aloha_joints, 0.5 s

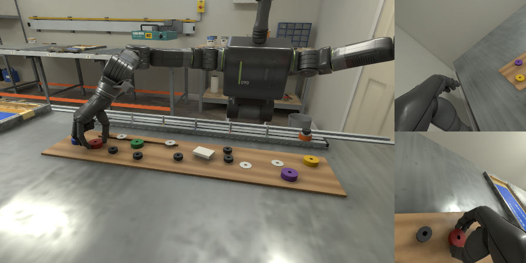R joints 111 57 -98 76 -119 71 -116, 659 -466 17, 0 0 -100, 77 -64 0, 31, tips 15 22 124, 24 68 126, 6 68 125, -9 40 62, -20 39 56. L joints 137 60 -70 85 86 -106 24, 504 382 333, 0 0 -100, -100 0 0, 96, tips 15 12 123, 21 -106 124, 4 -106 125, -13 -107 122, -28 -104 102. Torso joints 132. Base. Camera 1186 -51 337, -89 -17 -42, -20 98 2
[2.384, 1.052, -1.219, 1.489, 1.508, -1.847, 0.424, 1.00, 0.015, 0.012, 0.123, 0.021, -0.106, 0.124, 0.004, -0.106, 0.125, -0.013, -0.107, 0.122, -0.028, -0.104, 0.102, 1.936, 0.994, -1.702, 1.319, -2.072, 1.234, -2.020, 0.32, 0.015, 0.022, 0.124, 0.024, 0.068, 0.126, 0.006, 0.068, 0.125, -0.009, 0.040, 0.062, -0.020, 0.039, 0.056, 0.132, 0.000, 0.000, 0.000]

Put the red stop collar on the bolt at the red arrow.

[2.384, 1.053, -1.219, 1.490, 1.508, -1.847, 0.424, 1.00, 0.015, 0.012, 0.123, 0.021, -0.106, 0.124, 0.004, -0.106, 0.125, -0.013, -0.107, 0.122, -0.028, -0.104, 0.102, 2.048, 0.998, -1.654, 1.424, -2.040, 1.401, -2.020, 0.17, 0.015, 0.033, 0.122, 0.023, 0.063, 0.125, 0.006, 0.062, 0.124, -0.009, 0.041, 0.058, -0.021, 0.040, 0.052, 0.133, 0.000, 0.000, 0.000]
